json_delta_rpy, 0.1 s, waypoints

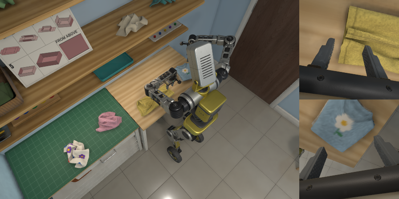R 435 -334 977, 0 0 -100, 64 -77 0, 88. L 374 -55 822, 0 7 -100, 0 100 7, 53. Base. Camera -292 702 2303, 40 -31 -86, -64 -77 -3

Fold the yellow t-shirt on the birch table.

{"right": {"position": {"x": -0.2, "y": 0.2, "z": -0.4}, "rotation": {"roll": -0.1, "pitch": 0.0, "yaw": 0.1}}, "left": {"position": {"x": 0.6, "y": -0.7, "z": -20.9}, "rotation": {"roll": 0.0, "pitch": 0.0, "yaw": 0.1}}, "base": {"forward": 0.2, "left": 0.0, "turn_left": 0.0}}
